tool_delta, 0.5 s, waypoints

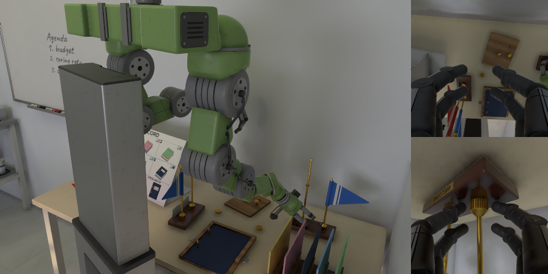R 406 765 1117, 68 69 25, -34 0 94, 35, tips 18 -26 147, 18 25 147, -18 25 147, -18 -25 146. L 124 481 1343, 0 100 0, 88 0 -47, 34, tips 18 25 147, 18 -25 146, -18 -25 146, -18 25 146. Base. Camera 815, 1 36 93, 100 -2 0

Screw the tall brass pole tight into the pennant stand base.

R500500500500500500482t500509500i500489500m500491500r500509500 L500500500500500500501i500500501m500500501r500501501 B500500500
